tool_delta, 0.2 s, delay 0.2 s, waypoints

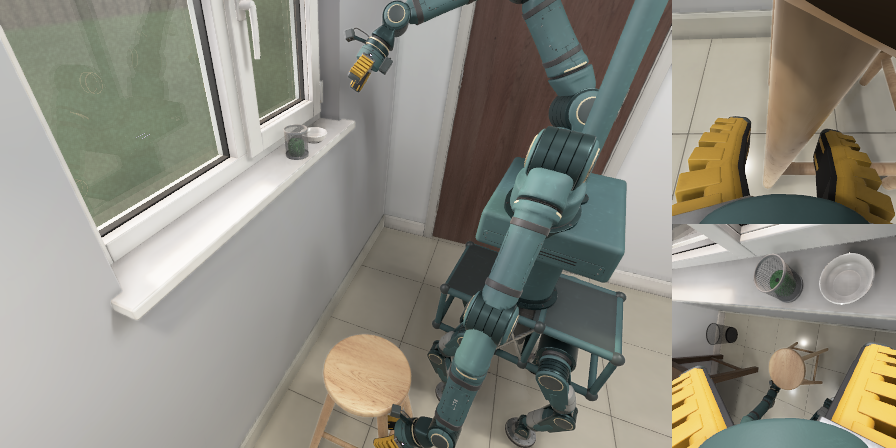R 46 267 1027, -56 76 -32, 8 44 90, 87. L 132 1079 496, -68 68 28, 50 16 85, 52. Camera 1336, 0 58 82, 100 0 0

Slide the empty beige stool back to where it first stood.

R500500500500500500500 L499498470500498500499
